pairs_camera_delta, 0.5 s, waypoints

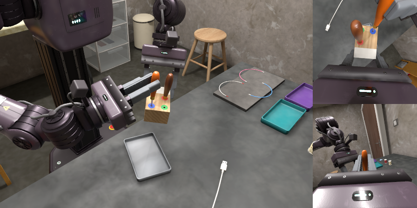R -10 -48 551, 85 -47 23, 51 65 -57, 16. L 5 -31 668, -13 96 25, -99 -12 -6, 60. Camera 551, 0 -79 -61

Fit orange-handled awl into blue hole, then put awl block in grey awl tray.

R: position x=-2 y=+9 z=+9 grip=-16 | L: position x=+0 y=-1 z=+0 rotation rx=-0.1 ry=+0.0 rz=+0.0 grip=-10
